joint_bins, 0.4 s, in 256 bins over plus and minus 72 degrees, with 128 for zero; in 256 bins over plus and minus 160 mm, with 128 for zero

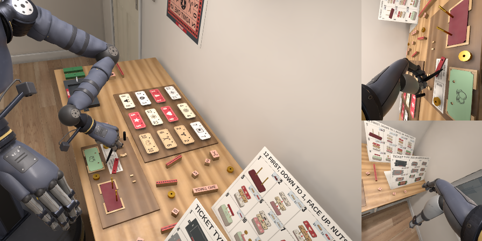R joints 72 44 -49 108 55 -98 47, 572 -214 407, 0 0 -100, 100 0 0, 96, tips 15 -12 123, 21 106 124, 4 106 125, -13 107 122, -28 104 102. L joints 46 43 -95 120 5 -102 79, 398 227 74, -4 47 -88, -100 -9 0, 5, tips 15 -37 124, 24 -57 126, 6 -57 125, -9 -40 59, -20 -38 57. Torso joints 791. Base. Camera 880 -425 882, -24 73 -64, 92 39 10

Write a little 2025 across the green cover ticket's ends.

128 128 128 128 128 128 128 255 128 128 128 128 128 128 128 128 128 128 128 128 128 128 128 133 122 113 129 116 124 112 0 128 128 128 128 128 128 128 128 128 128 128 128 128 128 128 128 128 128 128
